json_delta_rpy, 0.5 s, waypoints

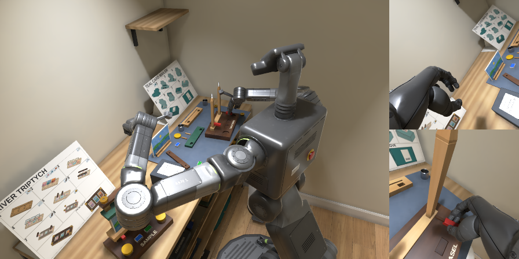R 548 -391 919, 23 14 -96, 55 -84 1, 9, tips 15 35 124, 24 59 125, 7 60 125, -10 41 57, -22 42 51. L 457 291 1176, 26 -5 -97, -94 21 -26, 24, tips 15 -27 124, 24 -66 125, 6 -66 125, -10 -41 66, -22 -40 59. Base. Camera -373 719 1860, 60 -53 -59, -70 -71 -7

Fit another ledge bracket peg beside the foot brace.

{"right": {"position": {"x": 4.7, "y": -7.0, "z": -0.4}, "rotation": {"roll": 2.9, "pitch": -6.0, "yaw": 6.0}, "grip": 0.00, "thumb": {"thumb_x": 2.7, "thumb_y": 20.0, "thumb_z": -7.8}, "index": {"index_x": -1.9, "index_y": -10.5, "index_z": -4.0}, "middle": {"middle_x": -0.7, "middle_y": -9.5, "middle_z": -4.0}, "ring": {"ring_x": 0.0, "ring_y": 2.0, "ring_z": -1.0}, "little": {"little_x": 0.6, "little_y": -0.7, "little_z": 0.5}}, "left": {"position": {"x": 0.0, "y": 0.1, "z": 0.1}, "thumb": {"thumb_x": -0.1, "thumb_y": -0.1, "thumb_z": 0.0}, "index": {"index_x": 0.0, "index_y": 0.5, "index_z": 0.0}, "middle": {"middle_x": 0.0, "middle_y": 0.6, "middle_z": 0.0}, "ring": {"ring_x": 0.0, "ring_y": 0.0, "ring_z": 0.1}, "little": {"little_x": 0.1, "little_y": 0.0, "little_z": 0.0}}, "base": {"forward": 0.0, "left": -0.1, "turn_left": 0.0}}
